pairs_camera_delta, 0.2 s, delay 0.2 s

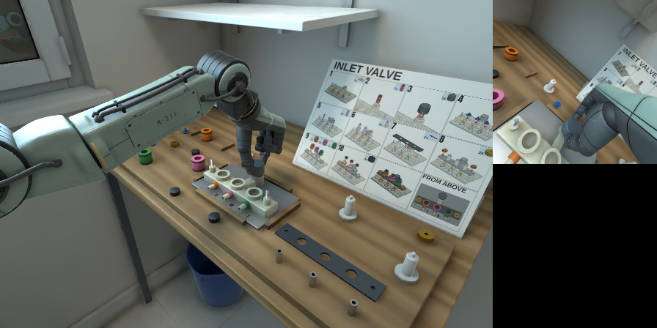R 25 -3 707, 1 85 52, 61 -42 67, 16, tips 19 31 149, 20 80 150, 8 54 76, -14 51 68. Base. Camera 448, -2 -86 -52

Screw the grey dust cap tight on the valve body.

position x=+0 y=+0 z=+0 rotation rx=+0.3 ry=+22.9 rz=+13.6 grip=-15 thumb thumb_x=+2 thumb_y=+10 thumb_z=-2 index index_x=+1 index_y=-9 index_z=-2 middle middle_x=+0 middle_y=+0 middle_z=+0 ring ring_x=+0 ring_y=+0 ring_z=+0 | base forward=+0 left=+0 turn_left=+0.0
